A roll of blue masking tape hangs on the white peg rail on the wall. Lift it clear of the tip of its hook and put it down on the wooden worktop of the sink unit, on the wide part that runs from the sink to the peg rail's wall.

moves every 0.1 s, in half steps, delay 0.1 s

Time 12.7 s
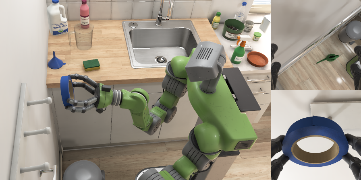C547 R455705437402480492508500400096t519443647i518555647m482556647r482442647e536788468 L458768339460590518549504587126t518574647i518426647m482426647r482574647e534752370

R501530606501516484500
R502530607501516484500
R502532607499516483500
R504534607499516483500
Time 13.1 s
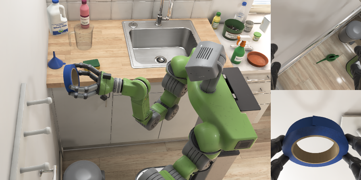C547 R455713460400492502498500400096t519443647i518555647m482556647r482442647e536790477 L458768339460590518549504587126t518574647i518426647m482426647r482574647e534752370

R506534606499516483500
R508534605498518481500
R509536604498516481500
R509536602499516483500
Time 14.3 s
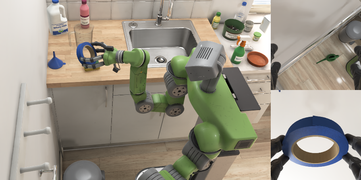C547 R461738525409528531467499406096t519443647i518555647m482556647r482442647e532796506 L458768339460590518549504587126t518574647i518426647m482426647r482574647e534752370

R517542601493514481500
R517544601494514483500
R516546599492514484500
R516546599491516482500
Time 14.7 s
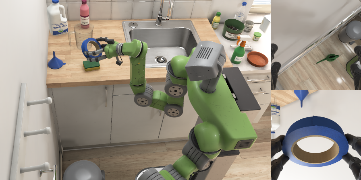C547 R465748547417541538458500409096t519443647i518555647m482556647r482442647e533798518 L458768339460590518549504587126t518574647i518426647m482426647r482574647e534752370

R516546599491516482500
R517548596491514482500
R517548596490514483500
R517550596490514485500
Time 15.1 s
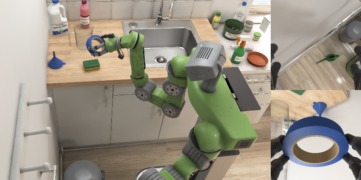C547 R469760568428554543449500414096t519443647i518555647m482556647r482442647e536798529 L458768339460590518549504587126t518574647i518426647m482426647r482574647e534752370

R519552595490516485500
R519552595490516483500
R518552593489516481500
R517556592487516482500
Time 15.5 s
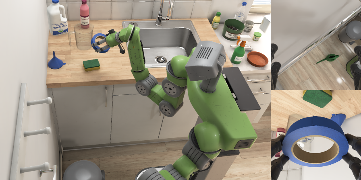C547 R473773591442568545438500421096t519443647i518555647m482556647r482442647e537798540 L458768339460590518549504587126t518574647i518426647m482426647r482574647e534752370

R516558590486516484500
R518560589485516483500
R517562587485516483500
R516564585484516481500
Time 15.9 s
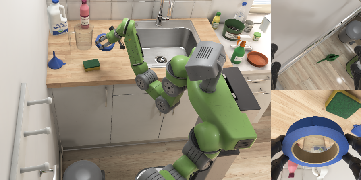C547 R477787611457580542430499429096t519443647i518555647m482556647r482442647e537797549 L458768339460590518549505587126t518574647i518426647m482426647r482574647e534752370

R514566582483516482500
R511566574483516482500
R509560560484514485500
R506548546488510488500
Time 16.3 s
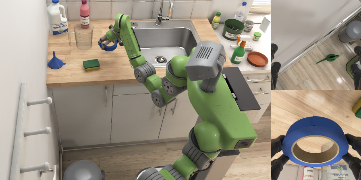C547 R480801626472590534423500437096t519443647i518555647m482556647r482442647e535794557 L458767340460590518549505587126t518574647i518426647m482426647r482574647e534752370

R505532529491506491500
R502518514496504495500
R502506504
R502500499500502500500
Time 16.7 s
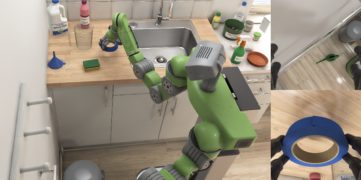C547 R481808631478593529420500440096t519443647i518555647m482556647r482442647e533792562 L458767340460590518549505587126t518574647i518426647m482426647r482574647e534752370

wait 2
Rt499518500i501471499m501473500r501530500
Ri501471499m501473500r501530500
R501498497i501471499m501473500r501530500
R500498496
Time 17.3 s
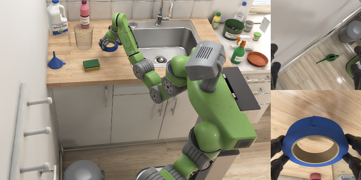C547 R481808631478593529420500441096t518443647i518555647m482556647r482442647e533792562 L458767340460590518549505587126t518574647i518426647m482426647r482574647e534752370

hold
hold
hold
R504504498
R504514498500498500500
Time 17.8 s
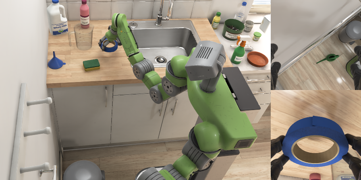C547 R480808631478593529420500441096t518443647i518555647m482556647r482442647e533793562 L458767340460590518549505587126t518574647i518426647m482426647r482574647e534752370

R502530499
R502542499
R502542499500498500500
R502532499
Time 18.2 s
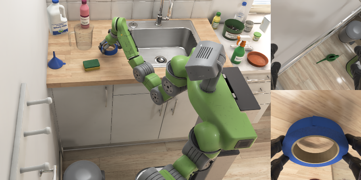C547 R480817631478593529420500439096t518443647i518555647m482556647r482442647e534798561 L458767340460590518549505587126t518574647i518426647m482426647r482574647e534752370

R504524498
R504518498
R502510499
R502504499
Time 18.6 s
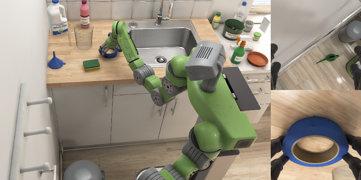C547 R480821631478593529421500439096t518443647i518555647m482556647r482442647e534801560 L458767340460590518549505587126t518574647i518426647m482426647r482574647e534752370

R502502499
Re495516503
hold
R502502499
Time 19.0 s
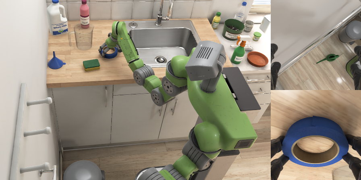C547 R480821631478593529421500439096t518443647i518555647m482556647r482442647e534802560 L458768339460590518549505587126t518574647i518426647m482426647r482574647e534752370

Rt500514501i501478500m501480501r501523501
Rt500505501i500493501m500493501r500508501
Rt500499500i500501500m500501500r500499500
Rt500499500i500501500m500501500r500499500
Rt500498500i500502500m500502500r500499500
Rt500498500i500502500m500502500r500498500
Rt500494500i500507500m500506500r500495500
Rt500490500i500514500m500511500r500489500
Rt500489500i500520499m500513500r500489500
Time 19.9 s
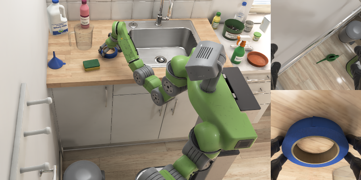C547 R480821631478593529421500439105t518438647i518559647m482561647r482438647e534803560 L458767339460590518549505587126t518574647i518426647m482426647r482574647e533752370

Rt500492500i500518498
Ri500505499r500497500
Ri500496501m500501500
hold
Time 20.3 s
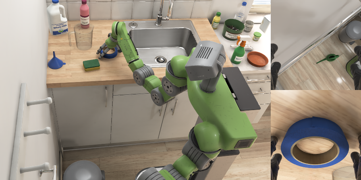C547 R480822631478593529421500439126t518426647i518580645m482574647r482426647e534803560 L458768340460590518549505587126t518574647i518426647m482426647r482574647e534752370

R502490499
R502478499i500499500
R504460498
R506444495
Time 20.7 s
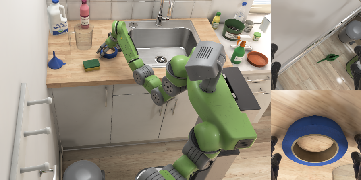C547 R480820631478593529421500439126t518426647i518574647m482574647r482426647e534801560 L458767340460590518549505587126t518574647i518426647m482426647r482574647e534752370

R510430489
R514420482
R517420479
R518424478
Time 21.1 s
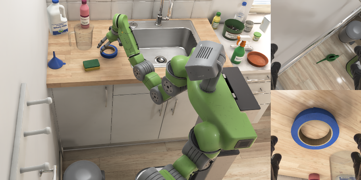C547 R482803628478593529421500439126t518426647i518574647m482574647r482426647e534790561 L458767340460590518549505587126t518574647i518426647m482426647r482574647e534752370

R517434481
R514446482
R512464488
R507478492
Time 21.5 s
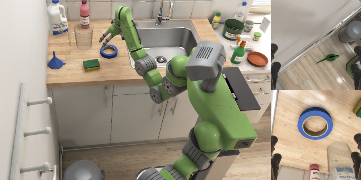C547 R485790624478593529421500439126t518426647i518574647m482574647r482426647e535781559 L458768339460590518549505587126t518574647i518426647m482426647r482574647e534752370

R505488497
hold
hold
hold
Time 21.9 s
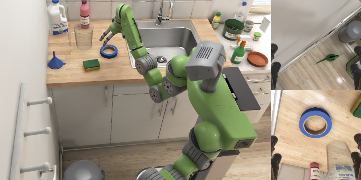C547 R486788623478593529421500439126t518426647i518574647m482574647r482426647e535780559 L458768339460590518549505587126t518574647i518426647m482426647r482574647e533752370

hold
hold
hold
hold
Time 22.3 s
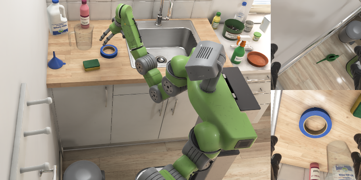C547 R486788623478593529421500439126t518426647i518574647m482574647r482426647e535780559 L458767340460590518549505587126t518574647i518426647m482426647r482574647e534752370

hold
hold
hold
hold
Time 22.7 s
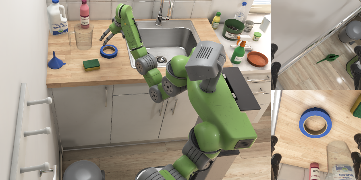C547 R486788623478593529421500439126t518426647i518574647m482574647r482426647e535780559 L458767340460590518549505587126t518574647i518426647m482426647r482574647e534752370

done
